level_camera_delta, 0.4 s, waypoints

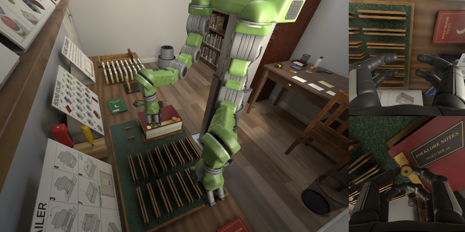R -63 574 591, 16 99 -2, 10 0 100, 21, tips 18 -19 146, 18 18 146, -18 6 142, -18 -7 142. L 130 554 245, 1 100 -1, 41 -1 -91, 36, tips 18 27 131, 18 -26 131, -18 -26 130, -18 26 131. Base. Camera 695, 3 66 75, 100 -5 0

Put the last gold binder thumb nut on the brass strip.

R502502505500471518509t500494500i500507500m500512502r500488502 L500500500501500501499t500500501i500499500m500501500r500500500 B500500500
